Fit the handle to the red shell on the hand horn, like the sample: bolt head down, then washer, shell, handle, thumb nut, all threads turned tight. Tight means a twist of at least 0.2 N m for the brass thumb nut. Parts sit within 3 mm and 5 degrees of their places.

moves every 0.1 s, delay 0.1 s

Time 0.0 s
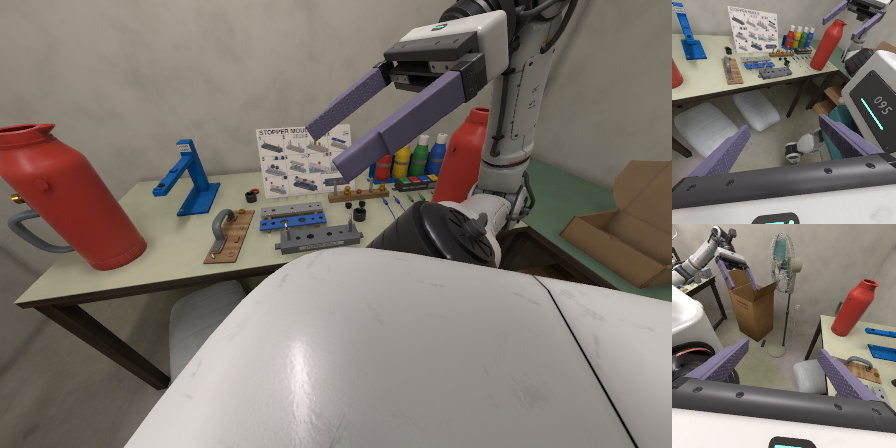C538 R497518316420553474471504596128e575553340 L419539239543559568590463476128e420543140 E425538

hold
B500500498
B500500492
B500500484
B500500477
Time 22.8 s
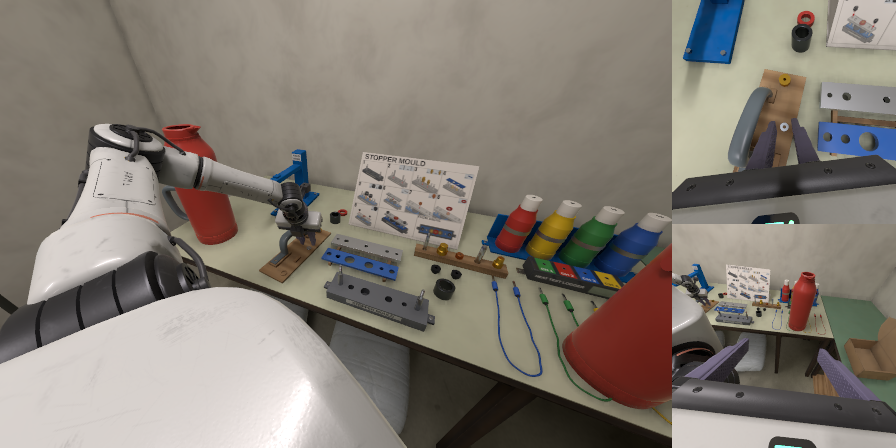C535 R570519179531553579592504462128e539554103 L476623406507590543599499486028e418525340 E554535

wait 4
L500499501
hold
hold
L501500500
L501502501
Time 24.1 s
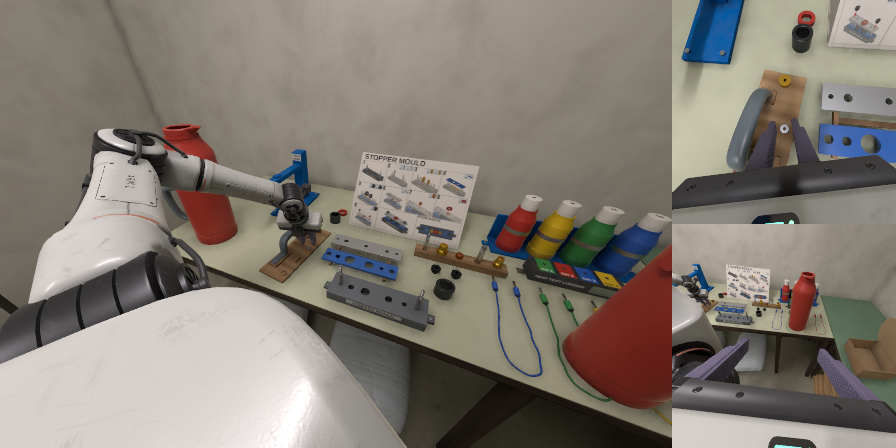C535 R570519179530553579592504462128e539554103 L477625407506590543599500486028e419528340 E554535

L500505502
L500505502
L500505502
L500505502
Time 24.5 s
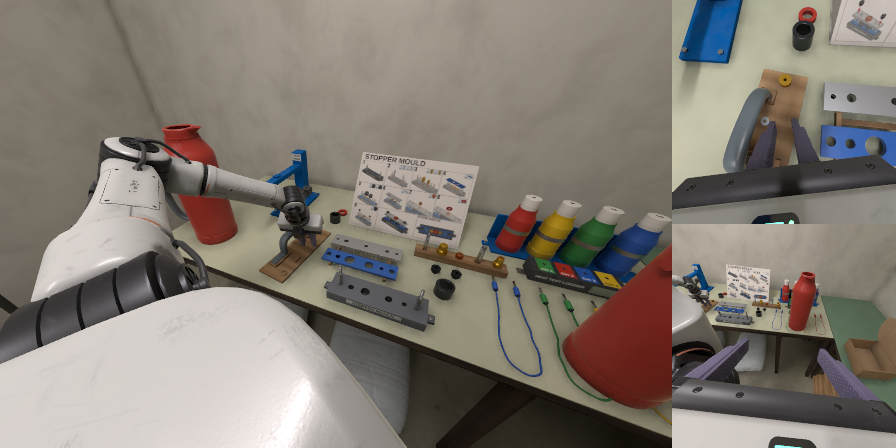C535 R570519179530553579592504462128e539554103 L476627408506590543599500486028e419530340 E554535

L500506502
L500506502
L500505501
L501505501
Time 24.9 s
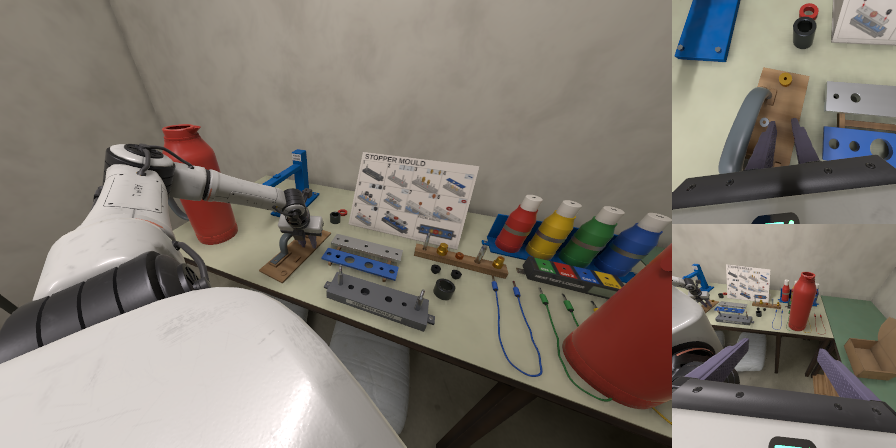C535 R570519179530553579592504462128e539555103 L477629409506590543599500486028e419533341 E554535

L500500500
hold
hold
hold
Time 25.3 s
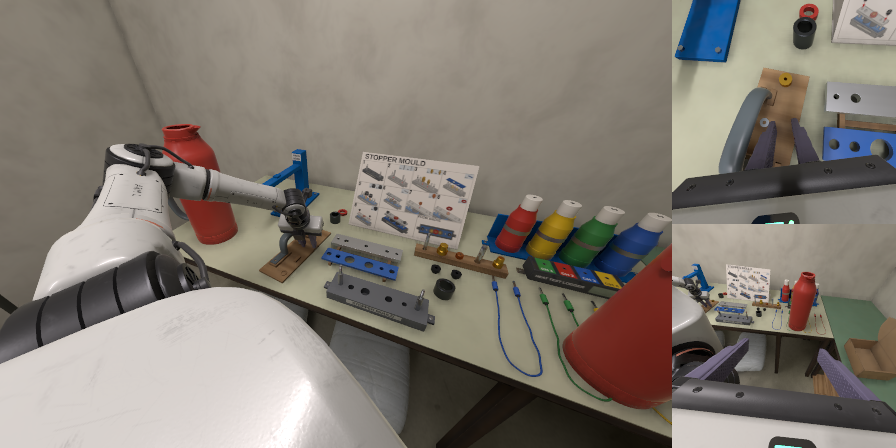C535 R570519179531553579592504462128e539555103 L476629409506590543599500486028e419533341 E554535

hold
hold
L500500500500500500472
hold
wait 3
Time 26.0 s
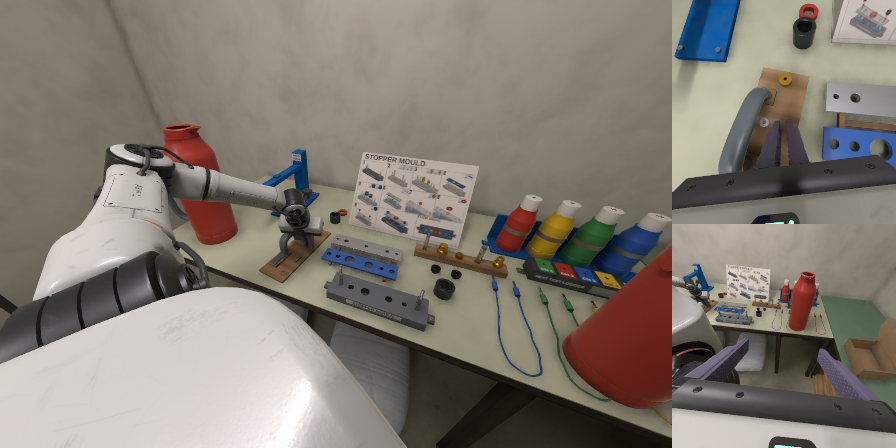C535 R570519179530553579592504462128e539554103 L477629409506590543599500486001e419533341 E554535

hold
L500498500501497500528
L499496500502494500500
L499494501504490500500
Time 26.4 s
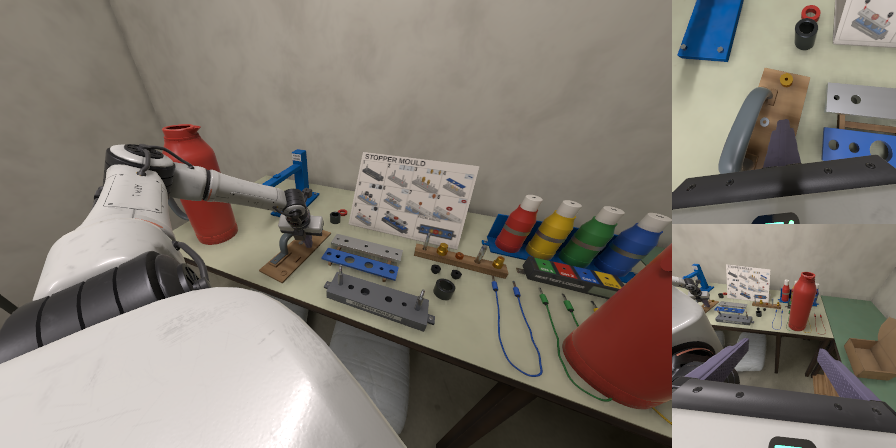C535 R570519179530553579592504462128e539554103 L476628409504589545600501490000e419533341 E554535

L498492502505487500500
L498492501505485500500
L496493502505484501500
L496496503505483501500
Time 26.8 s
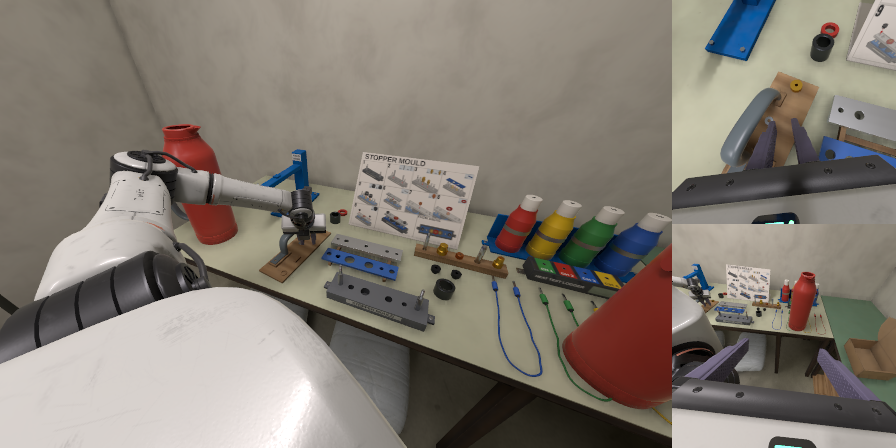C535 R570519179530553579592504462128e539554103 L475625410493586551599501512028e420538341 E554535

L495498503505483502500
L495499503505483503500
L496500502505483503500
L496500502505483502500
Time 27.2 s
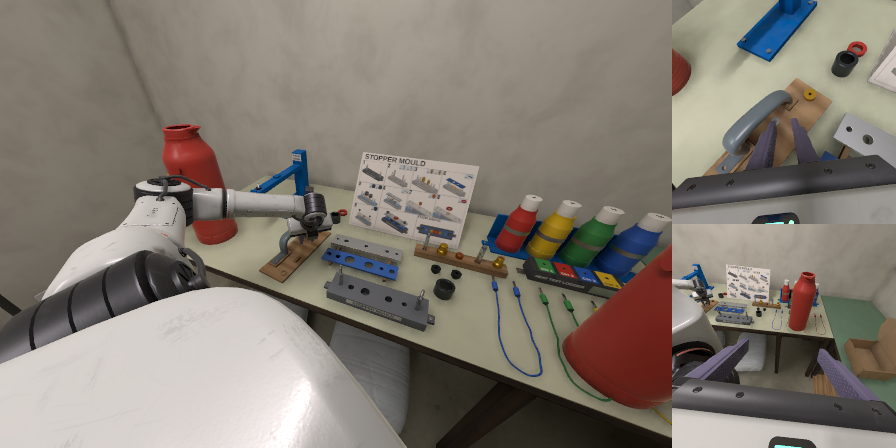C535 R570519179530553579592504462128e539554103 L473624411476581553592502538028e424551342 E554535

L495500502505483502500
L495500502504483503500
L496500502504484503500
L496499501504485502500
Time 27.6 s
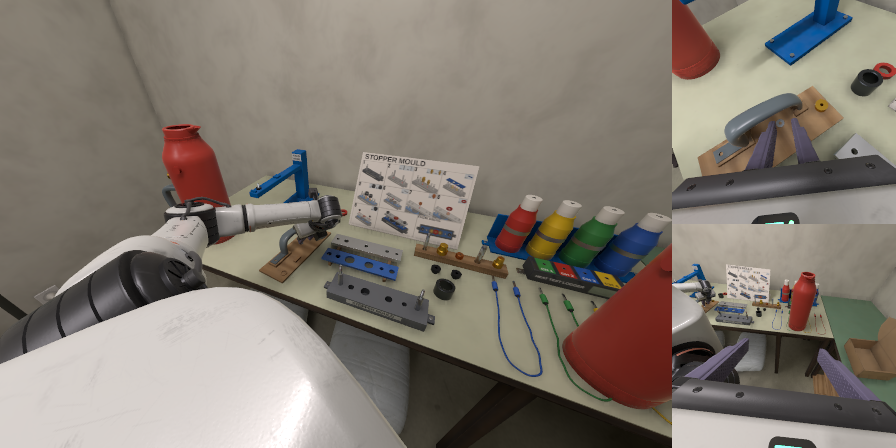C535 R570519179530553579592504462128e539554103 L472624412462577551581502558028e430560343 E554535

L496499500504485502500e519511503
L497500501504488502500e515505503
L498500501503493501500
L499500500501497501500
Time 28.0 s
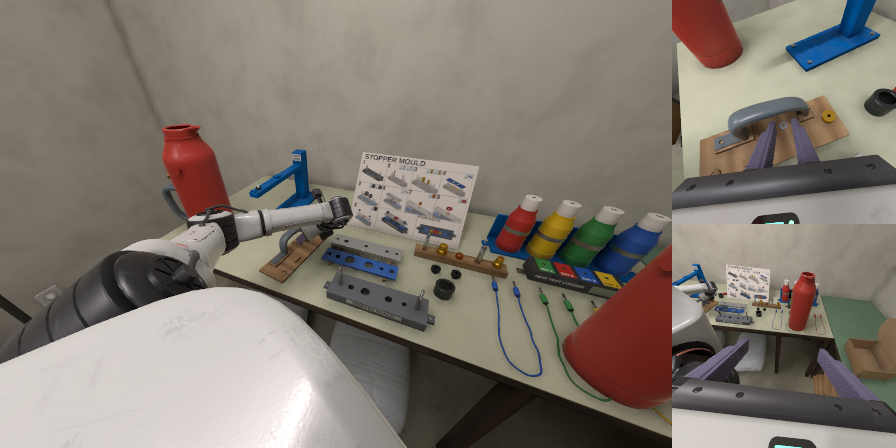C535 R570520179530553579592504462128e539555103 L470624412450573546568500574028e439566344 E554535

L500500500500499500500
L500500500
hold
hold
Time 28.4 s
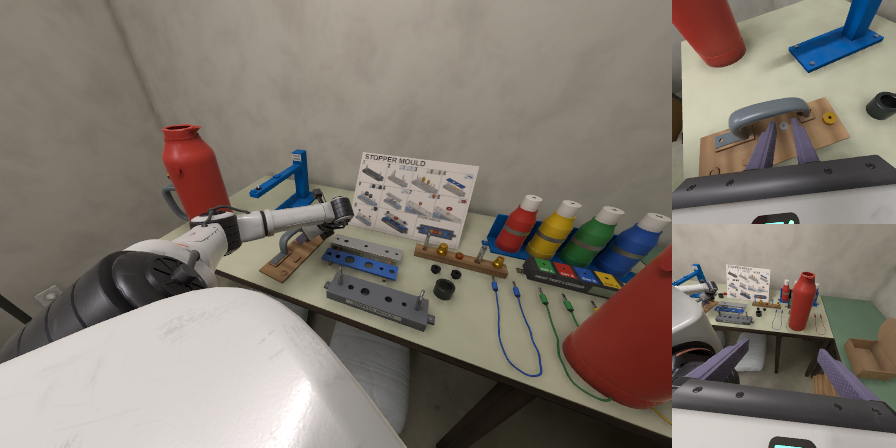C535 R570520179531553579592504462128e539555103 L470624412449573546567500574028e439566344 E554535

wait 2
L499501501
L498502502
L496503503e499496502
L496503503e498494502
L497503503e499496501
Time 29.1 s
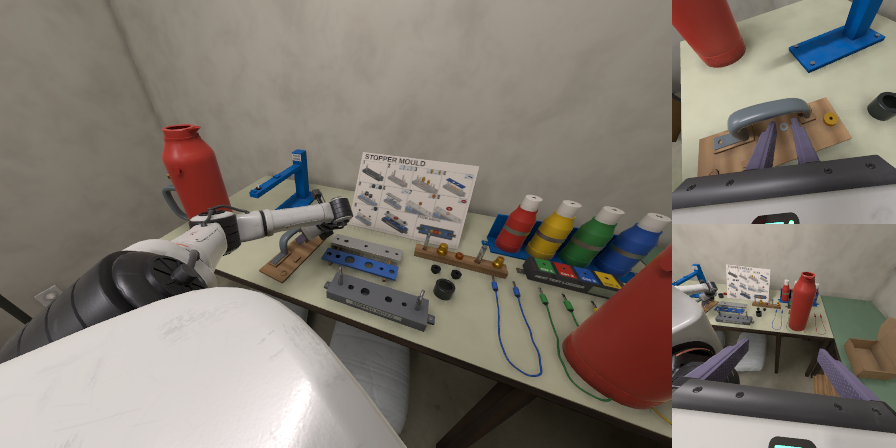C535 R570519179531553579592504462128e539554103 L469625412449573546567500574028e439565344 E554535

L497504502e500498501
L497504503e499498501
L497503503
L497503502
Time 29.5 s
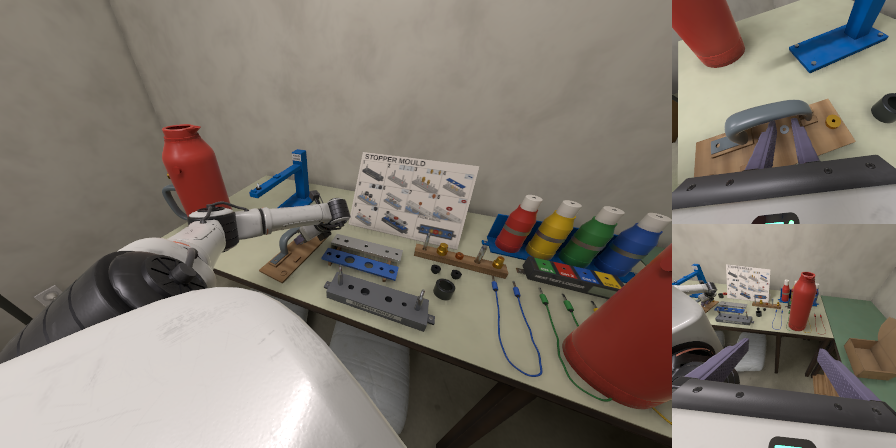C535 R570519179531553579592504462128e539554103 L467627414449573546567500574028e438564345 E554535

L497504502
L498505502
L499506501
L499505500
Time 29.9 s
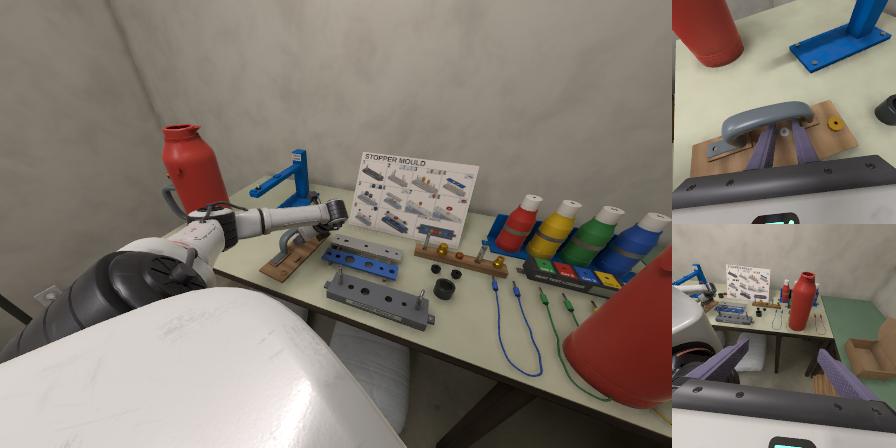C535 R570519179530553579592504462128e539554103 L466628415449573546567500574028e438564345 E554535

L500500500
hold
hold
hold
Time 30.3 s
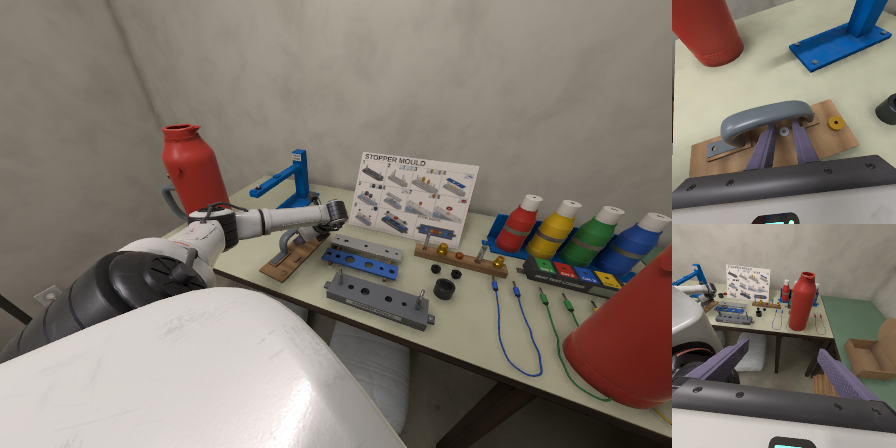C535 R570519179530553579592504462128e539554103 L466628415449573546567500574028e438564344 E554535

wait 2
L499500500500500500472
hold
L500500500
hold
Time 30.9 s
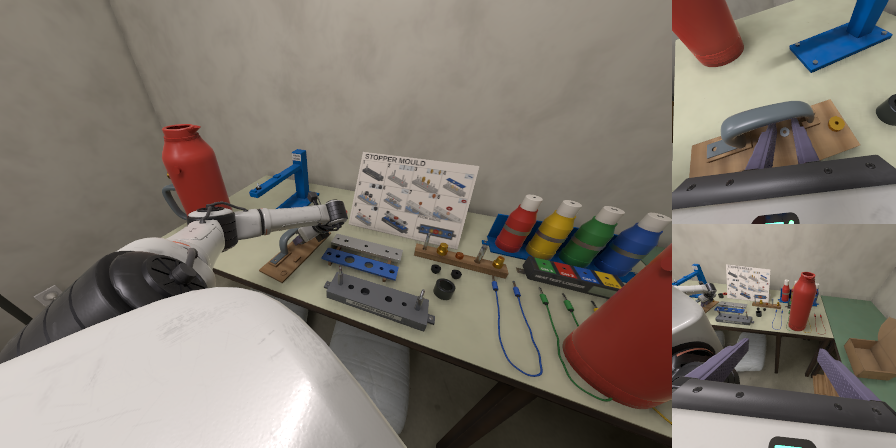C535 R570519179530553579592504462128e539554103 L466628415449573546567500574018e438564345 E554535

hold
hold
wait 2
L504493496
L509485492
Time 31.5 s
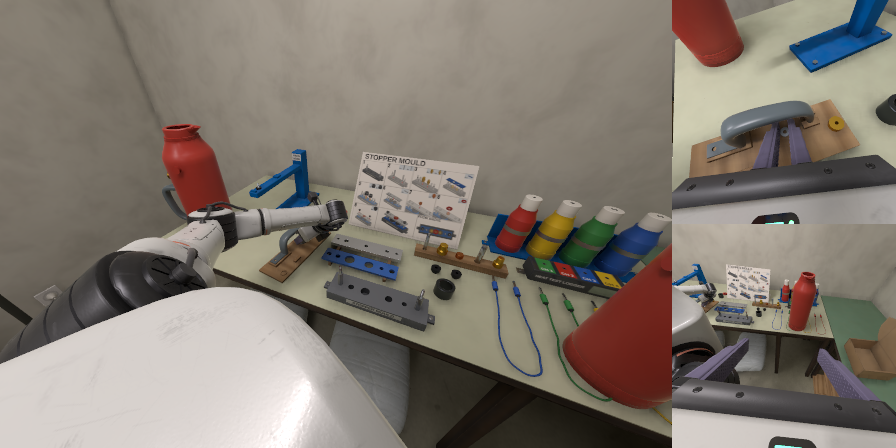C535 R570519179530553579592504462128e539554103 L466628414449573546567500574015e438564344 E554535

L513479489e502491504
L514476489500501500500e503489505
L515474491500504501500e502491504
L514472495499507501500
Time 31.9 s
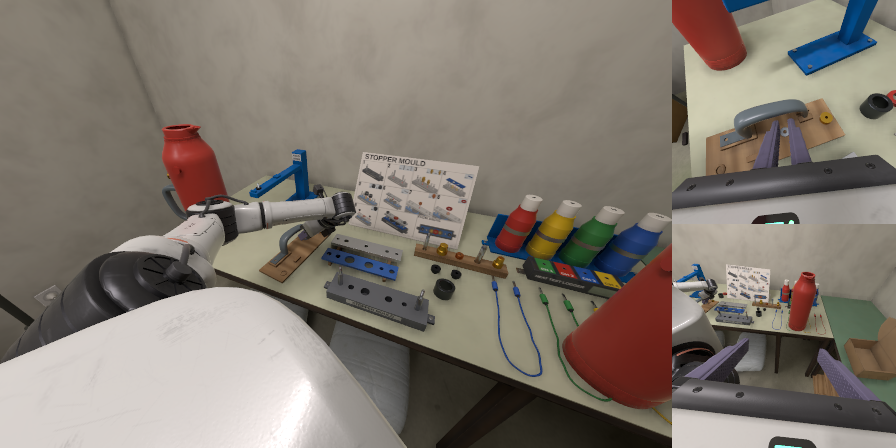C535 R570519179531553579592504462128e539554103 L473617410450573548569500572015e439560346 E554535

L503468503499510500500
L489466510500511500500
L475467514500510500500
L465470516500508500500
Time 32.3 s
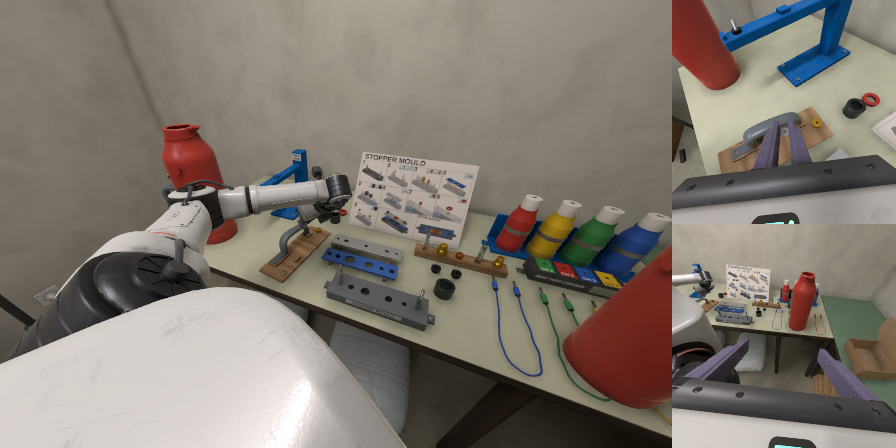C535 R570519179530553579592504462128e539554103 L471604412457573554578500562015e433553346 E554535

L461471517500506499500
L461470517500506500500
L462469517500507500500
L463469516499507500500
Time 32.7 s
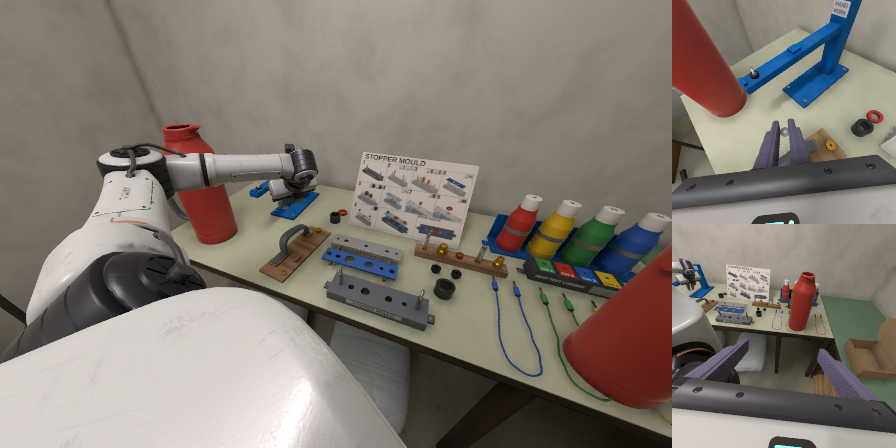C535 R570519179530553579592504462128e539554103 L454591420463573558585500553015e418534340 E554535

L465467517499508500500
L467466517500509500500
L471471516501509500500
L476480514501508500500
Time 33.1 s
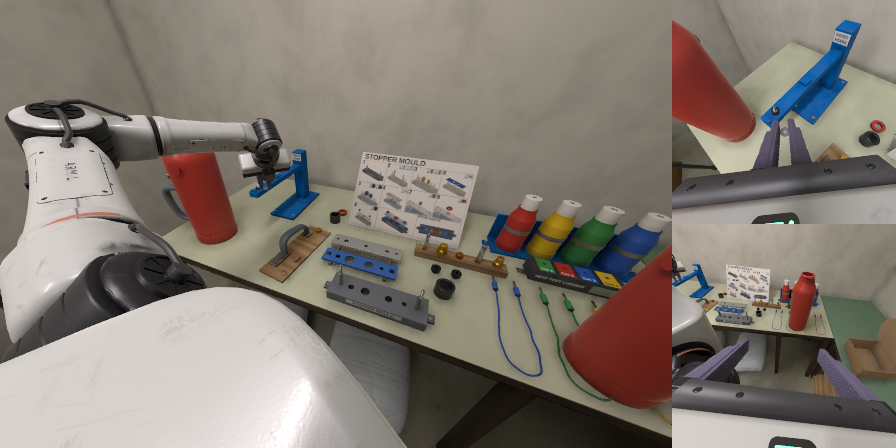C535 R570519179531553579592504462128e539554103 L437575428472573562591500541015e409514329 E554535

L485495511500505500500
L493507508500502500500
L497508504
hold
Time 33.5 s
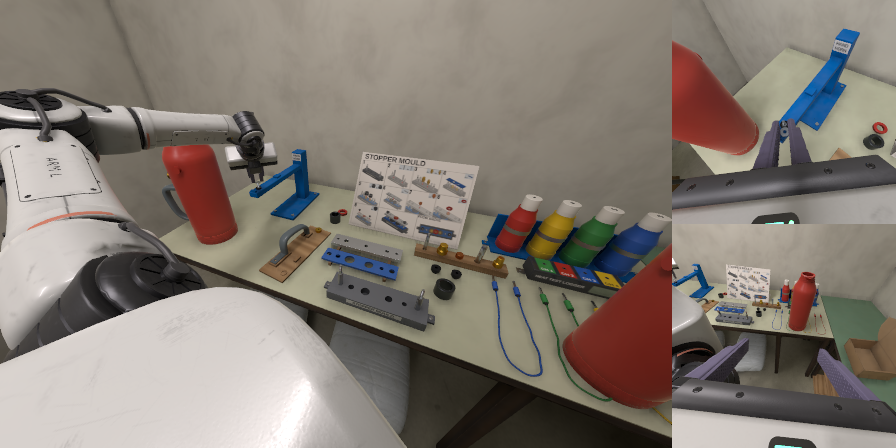C535 R570519179530553579592504462128e539554103 L433575431475573564593500536015e408513327 E554535

hold
hold
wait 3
L499501504
L497501509
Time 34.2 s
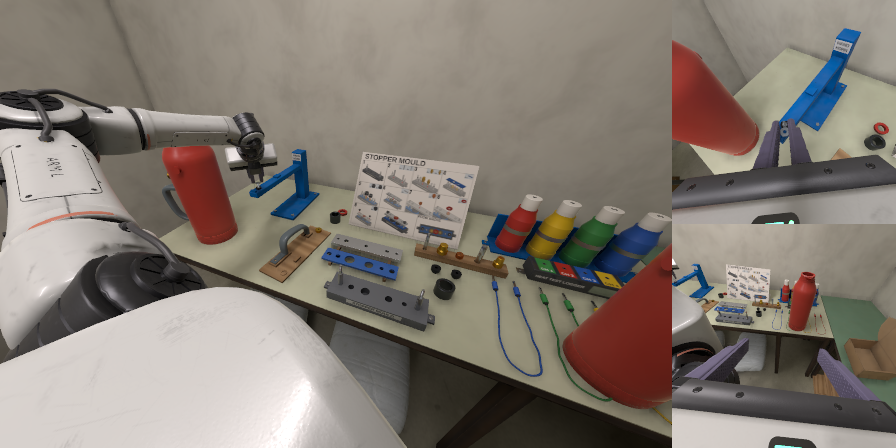C535 R570519179531553579592504462128e539554103 L433575431475573564593500536015e408514327 E554535

L495502512
L495502513
L496503509
L498505505
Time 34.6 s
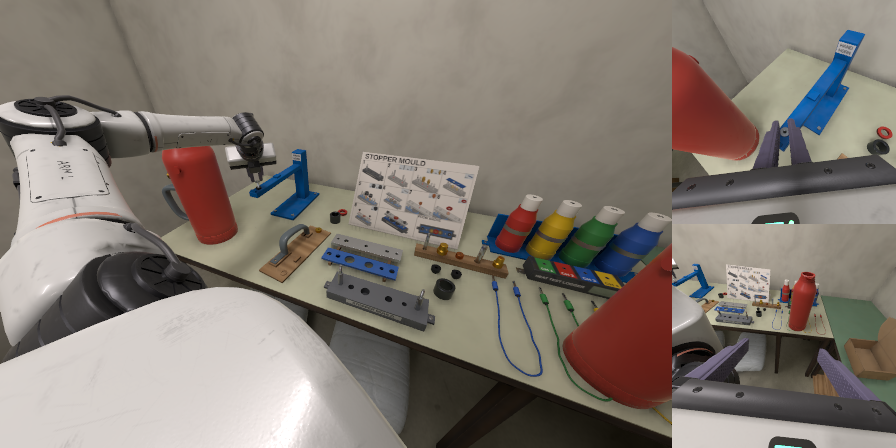C535 R570519179530553579592504462128e539554103 L431576437475573563593500536015e409517330 E554535

hold
hold
hold
L500501500
L500504500
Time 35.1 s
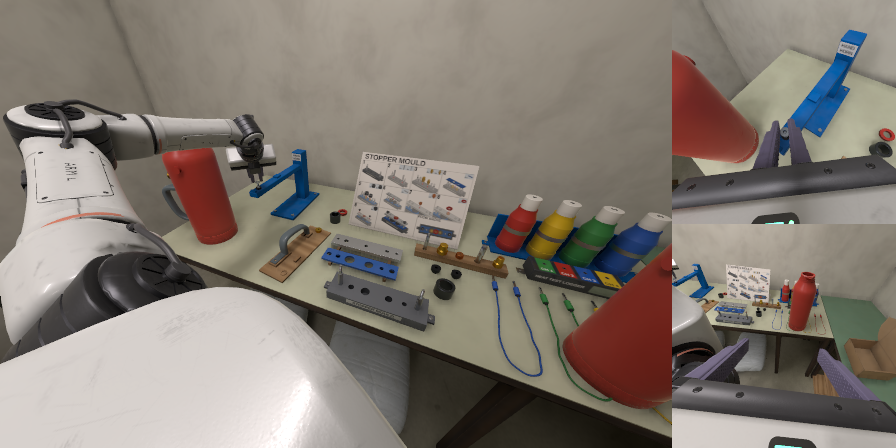C535 R570519179531553579592504462128e539554103 L430577437475573564593500536015e410517330 E554535

L500506500
L500506500
L500506500
L500506500
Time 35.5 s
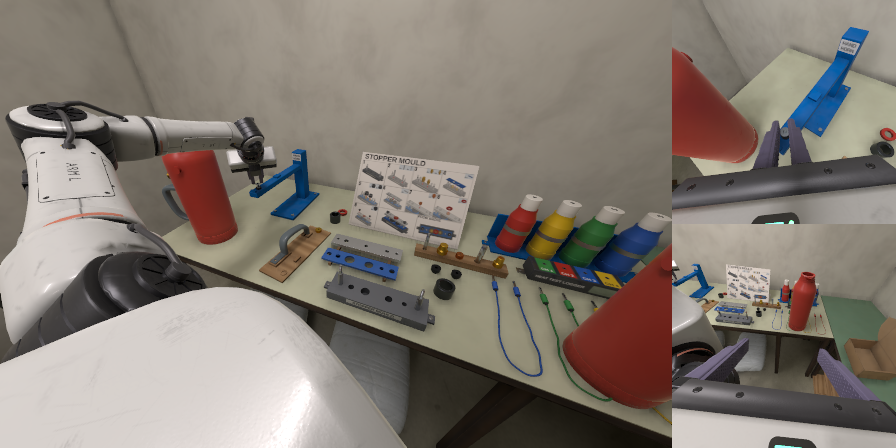C535 R570519179530553579592504462128e539554103 L430579438475573564593500536015e410517331 E554535

L500506500
L501505500500501499500
L501505500
hold
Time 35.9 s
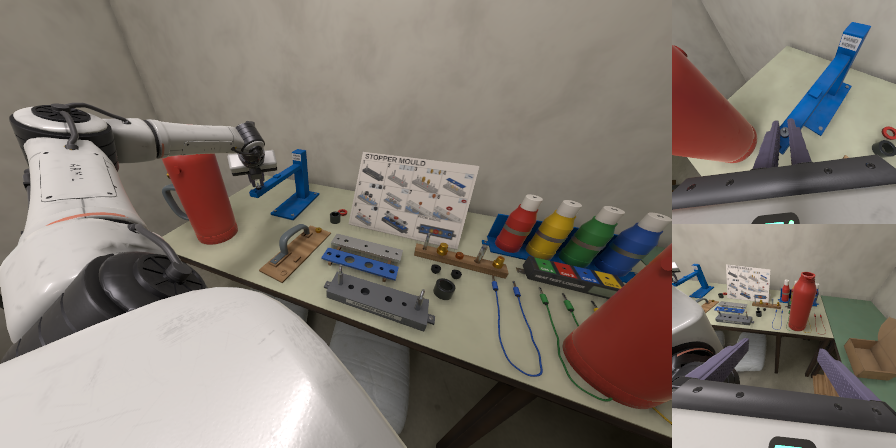C535 R570519179530553579592504462128e539554103 L431582438476573564593500536015e410517331 E554535

hold
L500503499499500500515
hold
hold
hold
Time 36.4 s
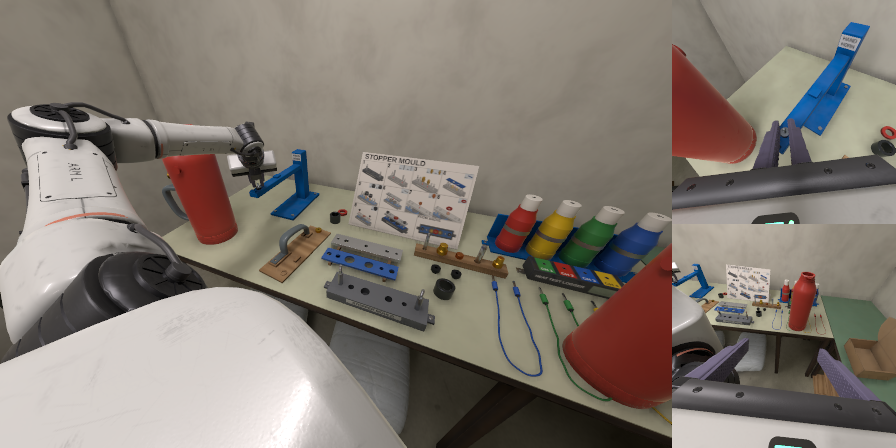C535 R570519179530553579592504462128e539554103 L431582438476573564594499535015e410517331 E554535

hold
hold
L500499500
L500494499
